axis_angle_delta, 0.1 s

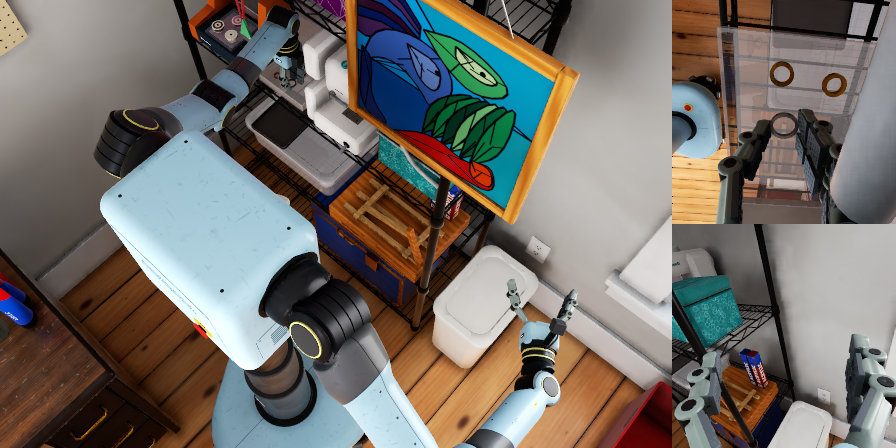R 459 -424 1015, 85 52 -10, 51 -85 -12, 104. L 564 442 897, 0 0 -100, 100 6 0, 26. Camera -188 -503 2333, 31 34 -89, 68 -73 -4

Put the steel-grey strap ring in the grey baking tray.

right position: 0.0 0.1 0.0
left position: -0.2 0.0 -0.4; rotation: 0.35 0.94 0.00 0.7; gripper: 2.0
